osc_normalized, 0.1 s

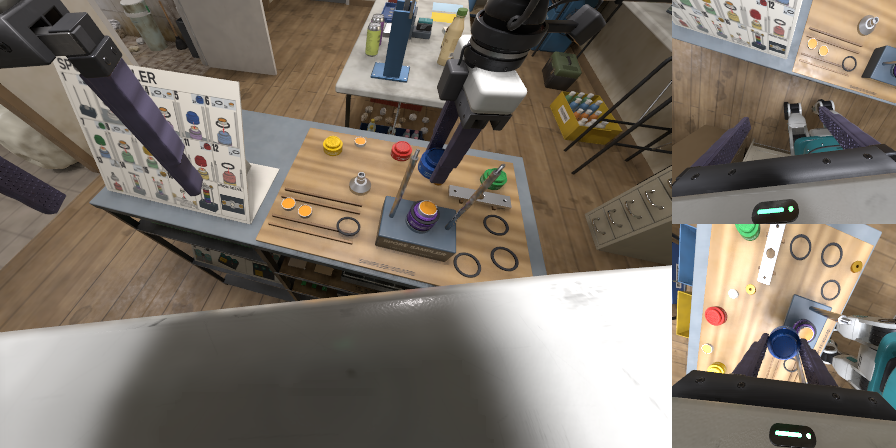R 414 -218 190, 1 0 -100, -98 18 -1, 57. L 301 197 307, 0 0 -100, 7 -100 0, 128. Base. Head -6 60. Camera 136 -7 487, 49 -5 -87, -10 -99 0

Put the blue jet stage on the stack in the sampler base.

[-0.085, 0.008, 0.010, 0.000, 0.000, 0.000, 0.21, 0.000, 0.000, 0.000, 0.000, 0.000, 0.000, -1.00, 0.000, 0.000, 0.000, 0.000, 0.000]
